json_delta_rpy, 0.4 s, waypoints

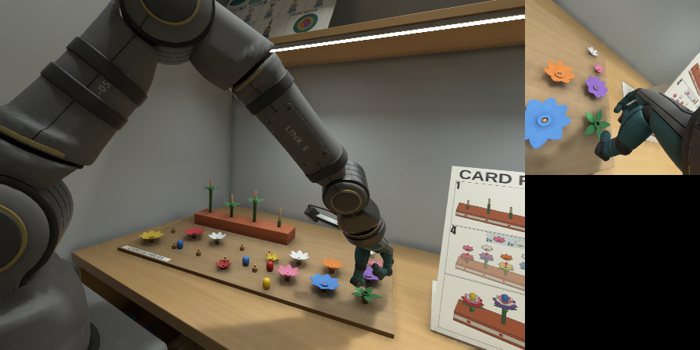R 484 -265 51, 0 0 -100, 89 -45 0, 24, tips 13 14 90, 13 65 92, 5 37 62. Base. Camera -11 -340 314, 83 54 -16, 55 -83 5

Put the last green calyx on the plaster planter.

{"arm": {"position": {"x": -0.1, "y": 0.6, "z": -28.6}, "thumb": {"thumb_x": 0.0, "thumb_y": 0.2, "thumb_z": 0.4}, "index": {"index_x": 0.2, "index_y": 0.4, "index_z": -0.1}, "middle": {"middle_x": -0.8, "middle_y": 0.1, "middle_z": 0.2}}, "base": {"forward": 0.1, "left": 0.0, "turn_left": 0.0}}
